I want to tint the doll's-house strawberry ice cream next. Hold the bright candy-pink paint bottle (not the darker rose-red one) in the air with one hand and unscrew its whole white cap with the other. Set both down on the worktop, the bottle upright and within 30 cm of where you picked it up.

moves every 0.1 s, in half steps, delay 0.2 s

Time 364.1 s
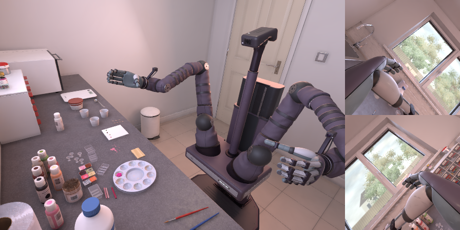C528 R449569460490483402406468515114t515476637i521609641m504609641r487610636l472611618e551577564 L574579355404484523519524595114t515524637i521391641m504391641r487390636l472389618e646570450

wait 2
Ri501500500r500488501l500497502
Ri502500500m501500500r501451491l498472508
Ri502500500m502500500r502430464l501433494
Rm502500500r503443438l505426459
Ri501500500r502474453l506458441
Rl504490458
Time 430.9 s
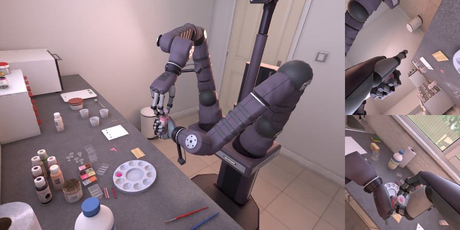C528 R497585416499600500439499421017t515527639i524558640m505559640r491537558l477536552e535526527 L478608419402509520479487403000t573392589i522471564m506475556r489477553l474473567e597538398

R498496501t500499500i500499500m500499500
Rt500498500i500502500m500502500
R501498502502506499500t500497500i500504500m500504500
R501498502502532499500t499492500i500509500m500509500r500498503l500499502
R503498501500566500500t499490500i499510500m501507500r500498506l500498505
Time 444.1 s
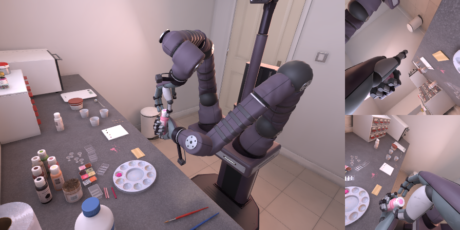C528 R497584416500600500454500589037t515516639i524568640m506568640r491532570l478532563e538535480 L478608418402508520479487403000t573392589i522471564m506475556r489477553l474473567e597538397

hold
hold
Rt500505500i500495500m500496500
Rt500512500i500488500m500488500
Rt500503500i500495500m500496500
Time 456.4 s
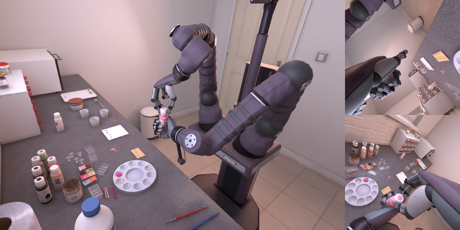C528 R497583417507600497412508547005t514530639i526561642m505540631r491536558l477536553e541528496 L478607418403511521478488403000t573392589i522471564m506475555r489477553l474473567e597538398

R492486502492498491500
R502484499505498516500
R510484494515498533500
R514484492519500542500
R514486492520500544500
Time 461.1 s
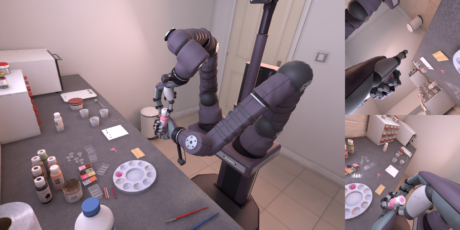C528 R497584416500600500437500577020t515523640i524558641m506559641r491532570l478532563e542532483 L478608418402508520479487403000t573392589i522471564m506475555r489477553l474473567e597538397

Rm499477487r500500496l500501497
Rt504541482i495479490r500501496l500501497
Rt503541482i495480491m495476488l500501497
Rt503540483i496481492m494478489r500501497l500501497
Rt503535487i497485494m493481491r500501497l500501497
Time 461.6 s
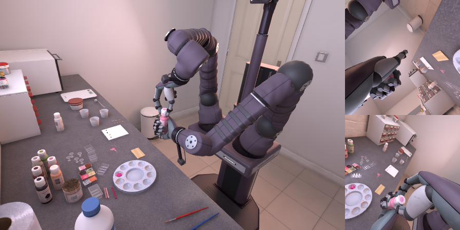C528 R497584416500600500437500577017t516525639i524556640m512558640r491533563l478533557e542532483 L478608418402508520479487403000t573392589i522471564m506475555r489477553l474473567e597538397

Rt502527491i497489496m493484493r500501497l500501497
Rt502522493i497491496m496486494r500501497l500501497
Rt502518495i498492497m499488495r500501498
Rt502517496i498492497m500489495r500502498l499501499
R502492503t503523494i498489496m500486494
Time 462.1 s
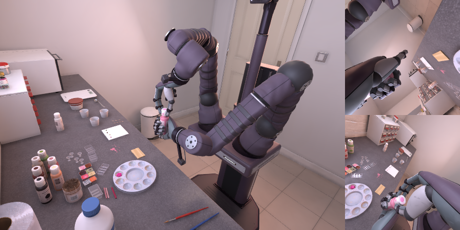C528 R497584416500600500437500577017t515525639i524556640m506558641r491535559l478534553e543532483 L478608419402508520479487403000t573392589i522471564m506475555r489477553l474473567e597538397

R503484505499500498500t503527492i497488495m499485493
R498484508489500490500t503529490
R494484513477500481500t503531489i497486494m499483491
R492488517467500473500t504533488i497484493m500481490
R492488517464500472500
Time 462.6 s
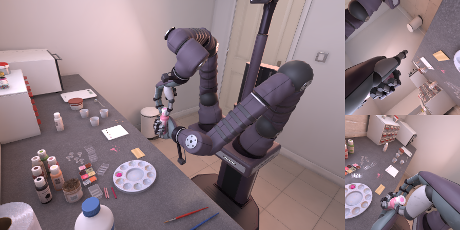C528 R497583416502600497436504577017t515525639i523556640m505558641r491536557l477535552e541531486 L478607419402508520479487403000t573392589i522471564m506475555r489477553l474473567e597538398

R496486509483500487500t504532488i497485494m500482491
R504484500506500506500t503531488i497487494m500483491e511502484
R511484491524500520500t502529490i498488495m500484493e529512447
R516484488533500527500t502527491i498489496m500485493
R514486489535500530500t501525491
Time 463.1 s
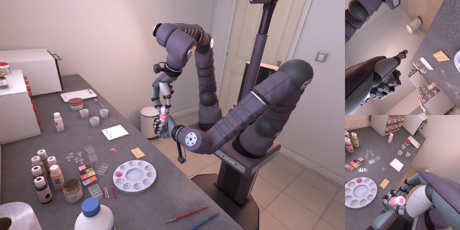C528 R496582417511599487437517576017t516525640i524556640m506558641r491536557l477535552e540530489 L478606419403510520478486403000t573392589i521471564m505475555r489477553l474473567e598538398

R514488489536500532500t501522493i497489495m499486493
R514490489537500534500t501520494
R514492489535502530500
R507490496516502514500t501521494
R500490504492500495500t501523493i497487494m500485492
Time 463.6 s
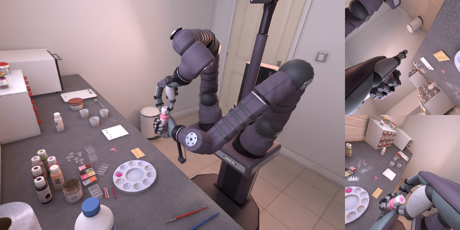C528 R497582415491599512437485576017t516526639i524557641m506558642r491536557l477535552e547535476 L478606419403510520478487403000t573392589i521471564m505475555r489477552l474473567e598538398

R492488514473500479500t501525492i497485494m499484491
R490488518467500473500
R494488513473500479500
R498488508t502526491i497485493m500484491
hold
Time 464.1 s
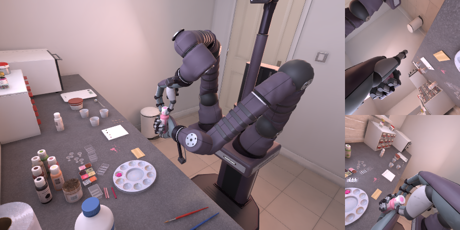C528 R497582416496600505436494577016t516526639i524557641m505557641r491536557l477535552e543533482 L478606419403510521478487403000t573392589i521471564m505475555r489477552l474473567e598538398

R502482503
Rt502527490
hold
hold
R501486502t501530489i497484493m501483491
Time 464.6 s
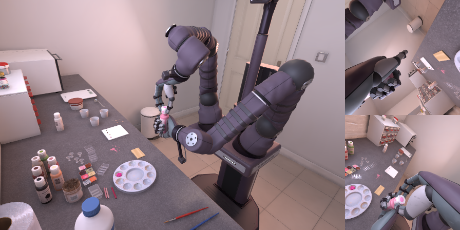C528 R497580416500600500436500577016t516526639i524556641m505557641r491536557l477535552e542532484 L478607418403510520479487403000t573392589i522471564m506475555r489477552l474473567e597538398

R500480504t502532489m501482491
R489468513500490500500t502532488i497483492m500482490
R473462526500478500500t502532489i496484493e501488528
R452468541500466500500t502530489i496485493m499482490
R437476555500458500500t502529490i496486494m499483491
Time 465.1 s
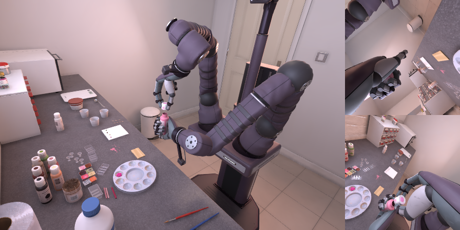C528 R496576417500600500434500575016t515526639i525556640m507557641r491536557l477535552e542531485 L478608418402508520479487403000t573392589i522471564m506475555r489477552l474473567e597538397

R426488564500454500500t502528490
R422498568500452500500t502528491m499484491
R421510570501450502500i497486494
R422520568499448503500
R425530565499448503500
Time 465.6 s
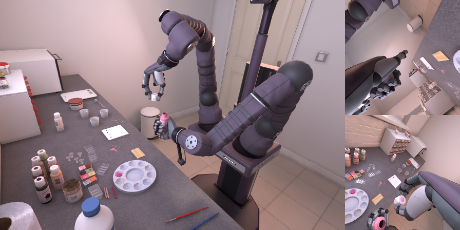C528 R483573427501600500415500553016t515525639i524556640m506557641r491536557l477535552e539527502 L478608418402508520479487403000t573392589i522471564m506475555r489477552l474473567e597538397

R428540563498450501500
R433552559500450500500
R438564556500450500500
R444574550498450501500
R453580545498450501500
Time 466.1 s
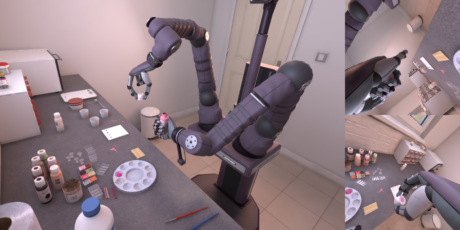C528 R468581440500600500402500521016t515525639i524556640m507557641r491536557l477535552e535526519 L478608419402508520479487403000t573392589i522471564m506475555r489477552l474473567e597538397

R460586538498450501500
R467592534498450501500
R473598528498450501500
R477602523498450501500
R482610520498458501500t503528490
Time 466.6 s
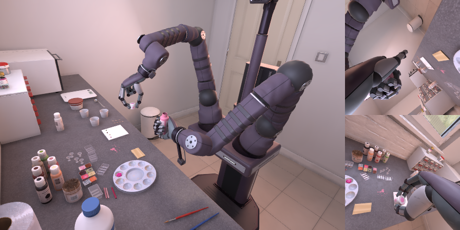C528 R459598448500600501401500486016t515525639i524556640m507557641r491536557l477535552e533527530 L478608419402508520479487403000t573392589i522471564m506475555r489477552l474473567e597538397

R484618517498470501500
R489626513498482501500
R492630510t504529490m499483491e475506447
R497624507
R500610504
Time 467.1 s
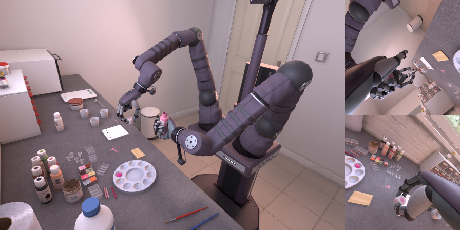C528 R455621451500600501407500462016t515525639i524556640m507557641r491536557l477535552e529528527 L478608419402508520479487403000t573392589i522471564m506475555r489477552l474473567e597538397

R502592503
R502576503
R502558503500500500500
R501540502
R501522502
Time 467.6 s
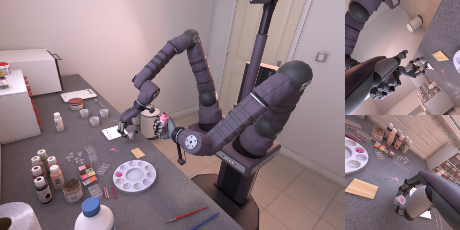C528 R455641452500600500408500462016t516525639i524556640m506557641r491536557l477535552e525530516 L478608419402508520479487403000t573392589i522471564m506475555r489477552l474473567e597538397

hold
Rt502531489i497485493m499483491
hold
Rt502532489
Rt502533488i496485494m500482491
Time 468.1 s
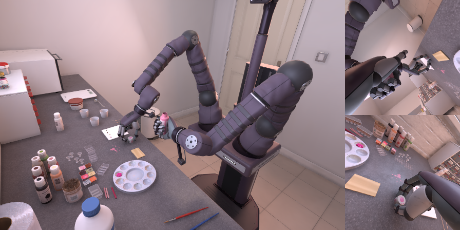C528 R454645452499600500408499462016t516525639i524555640m506557640r491536557l477535552e524530514 L478608419402508520479487403000t573392589i522471564m506475555r489477552l474473567e597538397

Rt502526492i497489495m500486493
Rt500509498i499496499m500495498
R502502503t500499500i500501500m499501500
R502500503t500497500i500503500m500503500
R502500503t500495500i500505500m500505500
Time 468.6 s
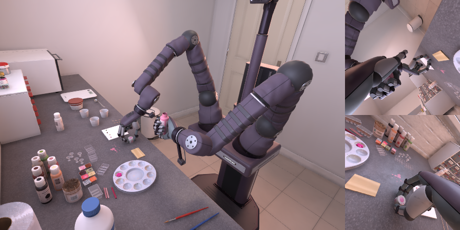C528 R454645452499600500408499462017t516524639i524556640m506557640r491536557l477535552e524530514 L478608419402508520479487403000t573392589i522471564m506475555r489477552l474473567e597539397

Rt499486500i501515500m500514500r500498505l501498504
R503498501t499485500i500516500m500513500r500498506l501497507
R503486501t499486500i499515500m501508500r500499508l501497507
R503472501t499492500i498508500m501501500r500499507l500499506
R501450502t499499500i499499500r500498507l500500504
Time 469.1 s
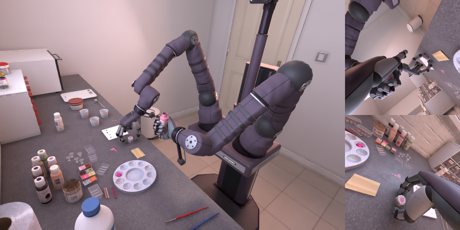C528 R454645452500600500408500462047t516510639i525573640m506572640r491534562l478532558e524530515 L478608419402508520479487403000t573392589i522471564m506475555r489477552l474473567e597538397

R503434501r500498504
R503420501i500496500l500500501
R503418501t500502500i500497500
R503438501t500502500
R501464502t500503500
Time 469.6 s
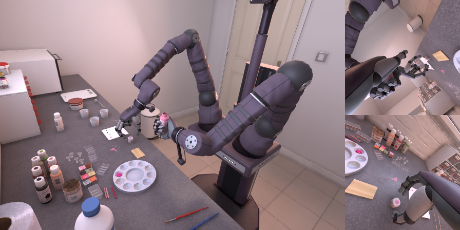C528 R454634452500600500408500462050t515507639i523573640m506571640r491532570l478532563e527528523 L478608419402508520479487403000t573392589i522471564m506475555r489477552l474473567e597538397

Rt500503500
Rt500501500
Rt501511499i500494499m500494498r500500498l500500498
Rt500501500i500500501m500500501r500499500l500499500
Rt501508500i500496500m500497500r500500499l500500499
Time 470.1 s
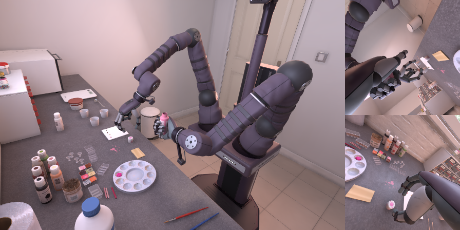C528 R454628452500600500408500462045t515511639i523571640m506571640r491532570l478532563e528528526 L478608419402508520479487403000t573392589i522471564m506475555r489477552l474473567e597538397

Rt500496501i500503501m500503501r500500501l500500501
R503498501
R504498500
hold
Rt500499500
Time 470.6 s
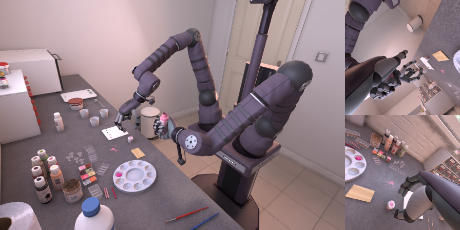C528 R454628452500600500408500462042t515514640i523571641m506571640r491532570l478532562e528528526 L478608419402508520479487403000t573392589i522471564m506475555r489477552l474473567e597538397

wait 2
Rt500499500i500502500
Rt500491502i499511502m499490495
Rt500478502i496524502m499473475
Rt500470499i494531500m500466453
Rt500474495i493525497m500478451
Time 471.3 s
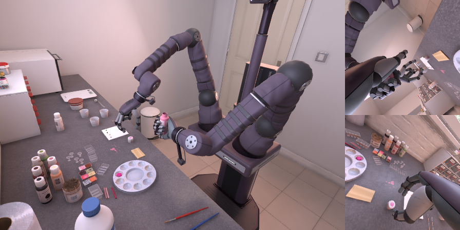C528 R455628452500600500408500462050t515506641i523579642m506564637r491532570l478532562e528528526 L478608419402508520479487403000t573392589i522471564m506475555r489477552l474473567e597538397

Rm501492473
Rt500494498i498505499m501497491
Rm500500495
hold
hold
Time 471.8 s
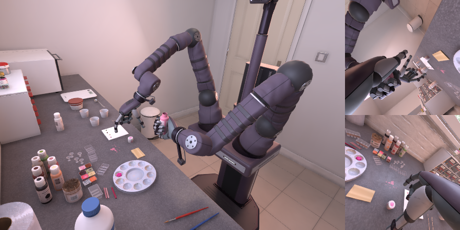C528 R455628452500600500408500462081t515476637i515610641m506533584r491532570l478532562e528528526 L478608419402508520479487403000t573392589i522471564m506475555r489477552l474473567e597538397

R501474502492504498500t500510503i500488500
R502448503485510498500t500511503
R505422504475514497500t500511502i500489500
R509410504472516496500t500511500i500489500
R514406503470516497500t500509500i500489500
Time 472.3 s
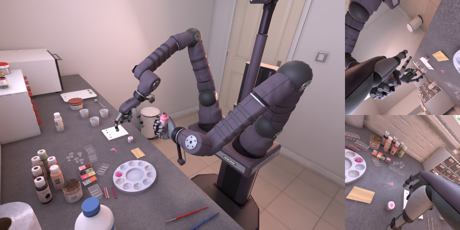C528 R455624452501600495406499465067t515485640i515598641m506535580r491532570l478532562e530528530 L478608419402508520479487403000t573392589i522471564m506475555r489477552l474473567e597538397

R517404501469516495500t500508500i500489500
R523406500469516495500t500508500i500488500
R526406496469516495500t500508500i500488500
R532408495469516495500t500510500i500488500
R537412491469518495500t500509500i500495500e523510556
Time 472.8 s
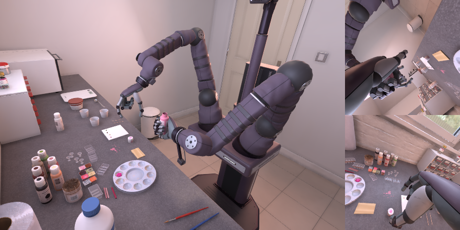C528 R457605451501597474403495476043t515499640i515580641m506535580r491532570l478532562e536528543 L478608419402508520479487403000t573392589i522471564m506475555r489477552l474473567e597538397

R544414487469518495500t500507500i500495500
R550418486469518495500t500506500
R553424484469516495500t500498500
R560430480470516497500t501508499i501487497m501500498r500500498l500500499
R566436474470516497500t500501500i500500499m501500500r500500501l500500501
